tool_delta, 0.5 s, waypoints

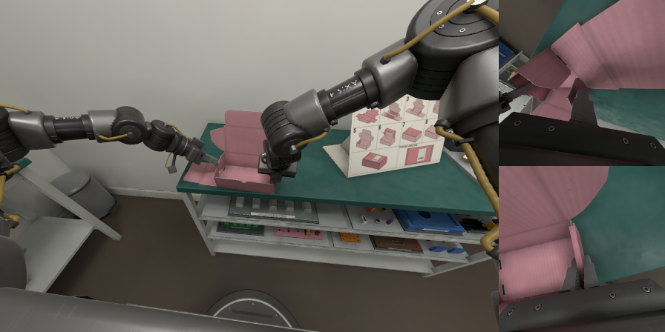R 89 441 387, 7 90 42, 99 0 -17, 8. L -127 440 456, 70 69 18, -48 28 83, 0. Base. Head 6 46. Camera 484, 0 71 70, 100 0 0

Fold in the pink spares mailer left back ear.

R499500502499500501492 L475474537474484469501 B500500500
